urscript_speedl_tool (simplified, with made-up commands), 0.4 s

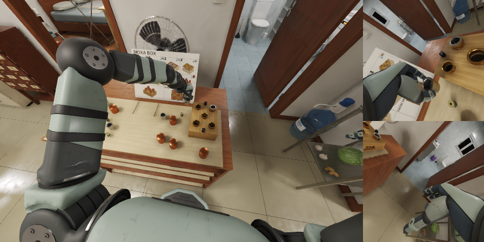R 506 326 127, 1 100 0, 23 -1 97, 81, tips 13 -10 103, 18 89 104, 3 90 105, -11 90 102. L 33 476 491, 0 100 1, -55 0 -83, 19, tips 12 -16 104, 13 -60 106, 5 -37 57, -9 -35 51. Base. Head 11 54. Camera 613, 0 81 58, 100 0 0

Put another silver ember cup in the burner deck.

right: speedl(in_tool([-0.002, 0.000, 0.001, 0.00, 0.00, 0.00]), a=5)
right: rq_move(0)
right: set_thumb([0.000, 0.000, 0.000])
right: set_index([0.000, 0.000, 0.000])
right: set_middle([0.000, 0.000, 0.000])
right: set_ring([0.000, 0.000, 0.000])
left: speedl(in_tool([0.132, -0.047, -0.030, 0.00, 0.00, 0.00]), a=5)
left: rq_move(240)
left: set_thumb([0.000, 0.000, 0.000])
left: set_index([0.000, 0.000, 0.000])
left: set_middle([0.000, 0.000, 0.000])
left: set_ring([0.000, 0.000, 0.000])
set_base([0.000, 0.000, 0.000])
set_head([0.00, 0.00])
